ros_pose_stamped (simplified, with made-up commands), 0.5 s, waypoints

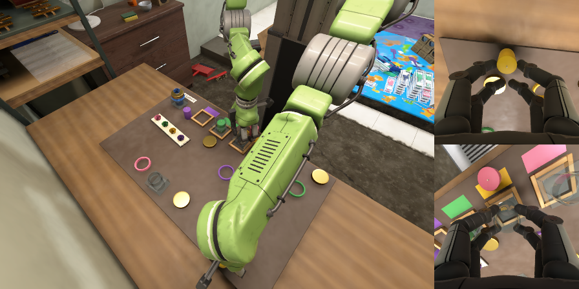R 335 50 70, 0 0 -100, 47 88 0, 22, tips 18 -18 146, 18 20 146, -18 19 146, -18 -17 146. L 644 241 58, 0 0 -100, 8 -100 0, 29, tips 19 22 147, 18 -23 147, -18 -10 147, -18 11 147. Base. Camera 697 277 606, -42 -40 -81, -66 75 -3
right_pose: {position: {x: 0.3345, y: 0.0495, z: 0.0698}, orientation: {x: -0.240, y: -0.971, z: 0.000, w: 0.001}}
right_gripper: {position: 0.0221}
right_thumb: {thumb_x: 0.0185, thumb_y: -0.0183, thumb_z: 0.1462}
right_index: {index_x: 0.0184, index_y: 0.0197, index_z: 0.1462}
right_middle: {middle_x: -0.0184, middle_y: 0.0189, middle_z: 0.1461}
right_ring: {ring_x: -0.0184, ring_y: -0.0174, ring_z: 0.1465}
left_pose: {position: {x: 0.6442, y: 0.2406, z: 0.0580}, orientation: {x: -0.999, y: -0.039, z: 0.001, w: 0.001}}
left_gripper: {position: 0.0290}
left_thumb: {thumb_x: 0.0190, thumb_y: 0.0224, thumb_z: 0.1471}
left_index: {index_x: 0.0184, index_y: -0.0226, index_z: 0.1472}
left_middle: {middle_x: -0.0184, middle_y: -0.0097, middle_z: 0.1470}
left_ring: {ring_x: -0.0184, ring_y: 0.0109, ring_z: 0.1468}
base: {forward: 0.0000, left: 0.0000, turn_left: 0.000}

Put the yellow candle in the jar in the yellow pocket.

right_pose: {position: {x: 0.3349, y: 0.0494, z: 0.0703}, orientation: {x: -0.240, y: -0.971, z: 0.000, w: 0.001}}
right_gripper: {position: 0.0073}
right_thumb: {thumb_x: 0.0183, thumb_y: -0.0083, thumb_z: 0.1424}
right_index: {index_x: 0.0184, index_y: 0.0036, index_z: 0.1404}
right_middle: {middle_x: -0.0184, middle_y: 0.0047, middle_z: 0.1410}
right_ring: {ring_x: -0.0184, ring_y: -0.0017, ring_z: 0.1405}
left_pose: {position: {x: 0.6442, y: 0.2406, z: 0.0579}, orientation: {x: -0.999, y: -0.039, z: 0.001, w: 0.001}}
left_gripper: {position: 0.0112}
left_thumb: {thumb_x: 0.0184, thumb_y: 0.0122, thumb_z: 0.1435}
left_index: {index_x: 0.0184, index_y: -0.0078, index_z: 0.1421}
left_middle: {middle_x: -0.0184, middle_y: 0.0055, middle_z: 0.1408}
left_ring: {ring_x: -0.0184, ring_y: -0.0042, ring_z: 0.1407}
base: {forward: 0.0001, left: 0.0000, turn_left: 0.000}
